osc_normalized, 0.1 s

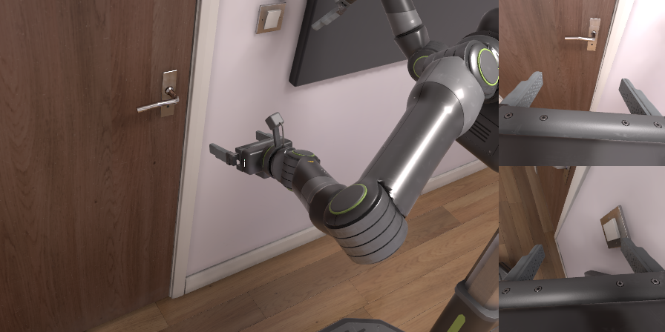R 626 94 1280, 39 47 -79, 92 -20 34, 110. L 359 457 1147, 93 3 -38, 2 -100 -3, 110. Camera -383 1035 1909, 58 -48 -66, -53 -83 15

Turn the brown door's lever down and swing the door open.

[0.000, 0.000, 0.000, 0.000, 0.000, 0.000, -1.00, 0.039, -0.001, 0.012, -0.042, 0.016, 0.028, -0.82]
